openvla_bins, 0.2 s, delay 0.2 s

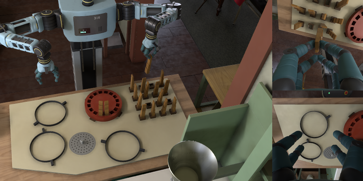R -474 -64 1747, -7 65 76, 96 -17 24, 65, tips 19 -40 131, 19 40 131, -19 41 131, -19 -40 131. L 73 -208 1875, -7 65 76, -86 35 -37, 1, tips 19 8 130, 19 -9 131, -19 -5 130, -19 5 130. Base. Camera 2455, 7 -65 -76

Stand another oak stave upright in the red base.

128 128 128 128 128 128 146 128 128 128 128 128 128 128 128 128 128 128 128 97 146 116 129 120 119 0 128 128 128 128 128 128 128 128 128 128 128 128 128 128 128
